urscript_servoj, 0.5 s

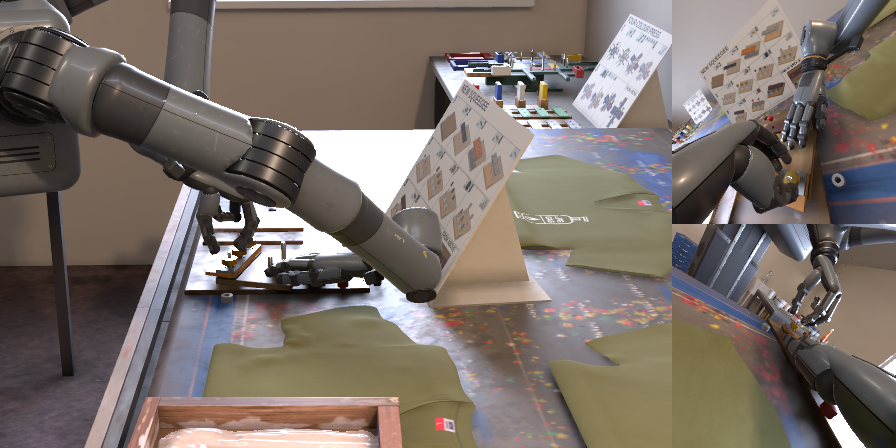R joints 60 45 -96 60 -29 74 53, 480 -104 -23, -18 27 -95, -54 78 32, 28, tips 58 103 74, 33 143 94, 6 153 102, -22 144 97. L joints 112 28 -110 125 -122 71 -48, 361 -12 76, 0 1 -100, -100 -5 0, 25, tips 16 -26 124, 25 -68 124, 6 -68 125, -13 -40 66. Torso joints 695. Base. Camera -84 -1615 657, 35 88 -32, 93 -37 0
servoj([1.0487, 0.7921, -1.6691, 1.0520, -0.5028, 1.2881, 0.9254]) # right
rq_move(180) # right
set_thumb([0.058, 0.103, 0.074]) # right
set_index([0.033, 0.143, 0.094]) # right
set_middle([0.006, 0.153, 0.102]) # right
set_ring([-0.022, 0.144, 0.097]) # right
servoj([1.9597, 0.4859, -1.9210, 2.1733, -2.1256, 1.2330, -0.8293]) # left
rq_move(187) # left
set_thumb([0.016, -0.026, 0.124]) # left
set_index([0.025, -0.068, 0.124]) # left
set_middle([0.006, -0.068, 0.125]) # left
set_ring([-0.013, -0.040, 0.066]) # left
set_torso([0.695])
set_base([0.000, 0.000, 0.0000])

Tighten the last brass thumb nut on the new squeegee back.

servoj([1.0499, 0.7928, -1.6704, 1.0538, -0.5051, 1.2831, 0.9302]) # right
set_thumb([0.059, 0.103, 0.074]) # right
set_index([0.033, 0.144, 0.093]) # right
servoj([1.9468, 0.4595, -1.9159, 2.1559, -2.1206, 1.2507, -0.8104]) # left
rq_move(188) # left
set_index([0.026, -0.068, 0.124]) # left
set_middle([0.006, -0.067, 0.125]) # left
set_base([0.000, 0.000, 0.0001])
